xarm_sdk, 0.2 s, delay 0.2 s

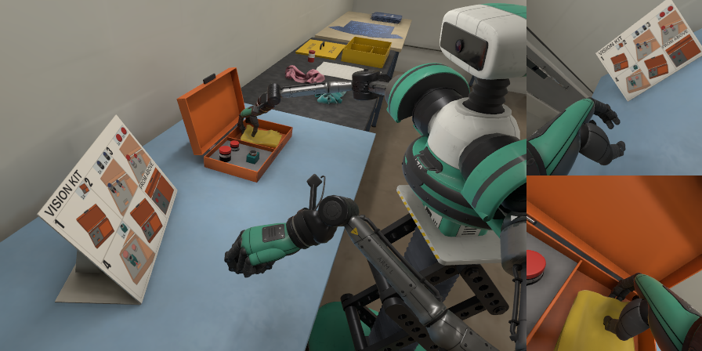R 489 -633 876, -5 -8 -100, 83 -56 0, 26, tips 15 26 124, 23 68 125, 6 66 125, -10 40 66, -21 39 60. L 501 194 1022, 18 -8 -98, -98 0 -18, 30, tips 15 -24 124, 23 -69 126, 6 -69 125, -10 -40 66, -22 -39 60. Base. Camera 530 645 1555, -7 -82 -57, -100 5 6
right.set_servo_cartesian([489.1, -632.8, 876.1, 179.8, 5.2, 55.8])
right.set_gripper_position(232)
right.move_thumb(15.0, 25.6, 123.9)
right.move_index(23.4, 67.7, 125.2)
right.move_middle(6.1, 66.0, 124.6)
right.move_ring(-10.1, 40.2, 65.8)
right.move_little(-21.2, 39.0, 59.6)
left.set_servo_cartesian([500.5, 193.9, 1021.8, -169.7, -4.5, -90.9])
left.set_gripper_position(267)
left.move_thumb(15.0, -24.2, 124.1)
left.move_index(23.4, -69.3, 125.6)
left.move_middle(5.9, -69.3, 125.0)
left.move_ring(-9.9, -40.3, 65.9)
left.move_little(-21.5, -38.9, 59.8)
base.move(0.0, 0.0, 0.0)

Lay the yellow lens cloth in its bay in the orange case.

right.set_servo_cartesian([498.0, -637.3, 897.4, 180.0, 5.2, 55.9])
right.set_gripper_position(255)
right.move_thumb(15.0, 26.5, 123.8)
right.move_index(23.4, 68.3, 124.8)
right.move_middle(6.1, 71.1, 125.6)
right.move_ring(-10.2, 40.0, 65.9)
right.move_little(-21.1, 39.5, 59.1)
left.set_servo_cartesian([501.0, 193.7, 1021.6, -169.7, -4.5, -90.9])
left.set_gripper_position(269)
left.move_thumb(14.8, -24.0, 123.9)
left.move_index(23.4, -69.2, 125.6)
left.move_middle(5.9, -69.2, 125.0)
left.move_little(-21.6, -39.5, 59.8)
base.move(0.1, -0.1, 0.0)
